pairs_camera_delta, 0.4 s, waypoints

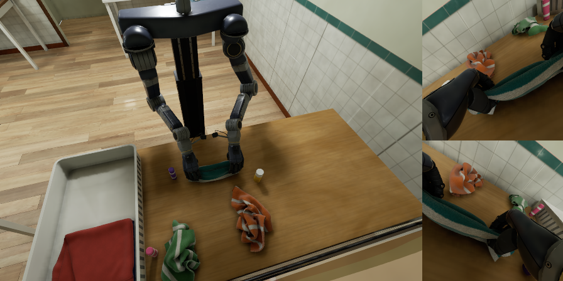R -66 182 990, 22 71 67, 20 64 -74, 11, tips 15 37 122, 21 63 125, 4 63 125, -13 62 122, -28 62 109. L 100 152 1009, -12 77 63, -20 -64 74, 11, tips 16 -39 122, 21 -65 125, 4 -64 125, -12 -63 122, -28 -63 109. Base. Camera 1733, -1 -59 -80

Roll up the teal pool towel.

R: position x=-1 y=-4 z=+2 rotation rx=-10.2 ry=+1.8 rz=-1.3 grip=-11 thumb thumb_x=+4 thumb_y=+22 thumb_z=-9 index index_x=-1 index_y=-15 index_z=-5 middle middle_x=+1 middle_y=-8 middle_z=-3 ring ring_x=+1 ring_y=-5 ring_z=-1 little little_x=+0 little_y=-3 little_z=+0 | L: position x=+0 y=-4 z=+2 rotation rx=-9.7 ry=+1.5 rz=-1.5 grip=-11 thumb thumb_x=+2 thumb_y=-22 thumb_z=-9 index index_x=-1 index_y=+16 index_z=-5 middle middle_x=+1 middle_y=+8 middle_z=-3 ring ring_x=+0 ring_y=+4 ring_z=-1 little little_x=+0 little_y=+2 little_z=+0 | base forward=+0 left=+0 turn_left=+0.0
